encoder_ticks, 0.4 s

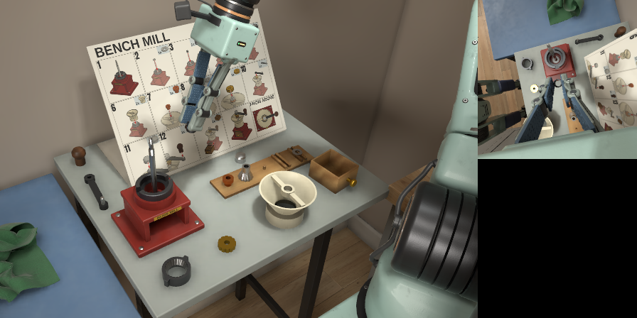R joints -119 -51 -96 101 -29 67 -65, 494 55 219, -2 41 -91, 100 3 -1, 17. Torso joints 425. Base. Camera -117 405 679, 63 -47 -62, -57 -82 5
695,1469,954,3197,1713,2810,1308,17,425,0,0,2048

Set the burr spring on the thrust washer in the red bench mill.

609,1511,957,3194,1746,2780,1378,13,424,0,0,2048
